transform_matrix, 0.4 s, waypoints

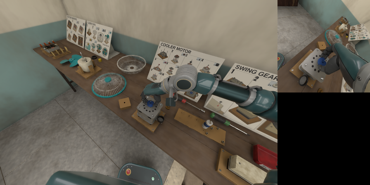R 416 16 150, -1 1 -100, 25 97 1, 28, tips 15 22 124, 24 63 125, 6 66 125, -10 42 56, -22 42 51. Base. Camera 129 13 563, 63 13 -76, 20 -98 0
matrix: -0.969 0.245 -0.008 0.416 0.245 0.969 0.008 0.016 0.010 0.006 -1.000 0.150; gripper: 0.028; thumb: 0.015 0.022 0.124; index: 0.024 0.063 0.125; middle: 0.006 0.066 0.125; ring: -0.010 0.042 0.056; little: -0.022 0.042 0.051
base: 0.000 0.000 0.000

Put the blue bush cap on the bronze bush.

matrix: -0.969 0.246 -0.008 0.415 0.246 0.969 0.009 0.015 0.010 0.007 -1.000 0.138; gripper: 0.014; thumb: 0.016 0.039 0.121; index: 0.022 0.055 0.122; middle: 0.006 0.059 0.122; little: -0.021 0.042 0.051
